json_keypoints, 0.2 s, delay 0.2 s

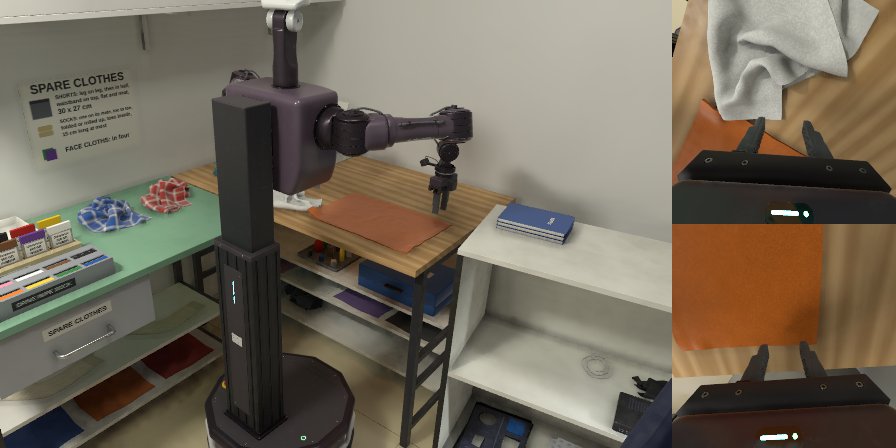R 555 -235 879, -6 0 -100, 100 1 -6, 44. L 456 242 873, -5 -3 -100, 85 53 -5, 53. Base. Camera -1022 -1108 1661, 69 58 -43, 66 -76 2
{"right": {"points": [561.6, -234.9, 999.3, 523.0, -235.1, 881.3, 586.8, -234.6, 877.7]}, "left": {"points": [461.0, 245.5, 993.0, 486.4, 261.8, 871.2, 424.6, 223.1, 875.0]}, "base": [0.0, 0.0, 0.000]}

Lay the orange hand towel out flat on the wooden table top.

{"right": {"points": [561.5, -234.9, 999.4, 522.9, -235.1, 881.4, 586.7, -234.7, 877.8]}, "left": {"points": [460.5, 243.1, 958.7, 483.7, 259.5, 837.0, 426.0, 219.9, 840.8]}, "base": [-0.1, 0.0, 0.000]}
